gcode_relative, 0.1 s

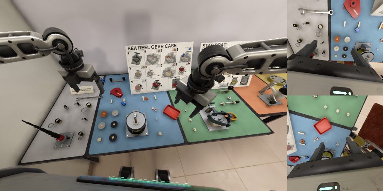R 344 -148 969, 0 0 -100, -78 -62 0, 70. L 402 276 982, 0 0 -100, 0 -100 0, 110. Base. Head 4 50. Camera 117 5 1305, 64 5 -77, 7 -100 0

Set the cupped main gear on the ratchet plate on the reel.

T1 G91 G1 X4.6 Y-22.4 Z-3.4 A-0.2 B0.1 C-0.6 S70.5
